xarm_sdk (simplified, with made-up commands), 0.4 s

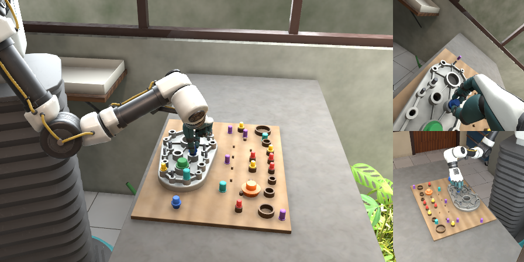R 486 -200 82, 3 4 -100, 46 88 5, 10, tips 15 32 124, 24 57 126, 6 57 125, -10 43 56, -22 42 51. Base. Camera 205 -1111 687, 26 82 -50, 95 -30 0
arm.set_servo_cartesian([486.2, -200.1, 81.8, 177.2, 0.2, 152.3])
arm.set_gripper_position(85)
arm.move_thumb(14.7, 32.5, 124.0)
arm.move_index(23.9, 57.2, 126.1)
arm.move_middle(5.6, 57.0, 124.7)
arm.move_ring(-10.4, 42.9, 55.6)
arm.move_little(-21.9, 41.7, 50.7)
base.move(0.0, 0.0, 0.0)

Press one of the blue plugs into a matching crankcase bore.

arm.set_servo_cartesian([485.7, -199.4, 61.0, 177.1, 0.2, 152.3])
arm.set_gripper_position(0)
arm.move_thumb(16.7, 45.5, 120.0)
arm.move_index(22.6, 49.8, 123.2)
arm.move_middle(5.9, 52.9, 122.8)
arm.move_ring(-10.6, 43.3, 55.4)
arm.move_little(-21.5, 41.7, 50.7)
base.move(-0.1, 0.0, 0.0)
